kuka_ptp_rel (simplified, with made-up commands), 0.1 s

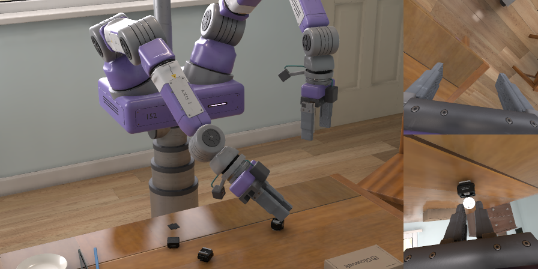R joints 1 73 -2 67 -101 -21 57, 694 -20 47, 56 55 -62, -70 72 0, 19. L joints -10 42 -14 91 -14 48 39, 512 190 142, 0 0 -100, -50 87 0, 94. Torso joints 198. Camera 1715 -679 691, -85 39 -36, 42 91 -2

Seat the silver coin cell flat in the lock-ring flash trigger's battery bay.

R: PTP_REL {A1 0.14, A2 0.13, A3 0.09, A4 -0.04, A5 0.10, A6 0.01, A7 -0.26}
R: GRIP(16.2)
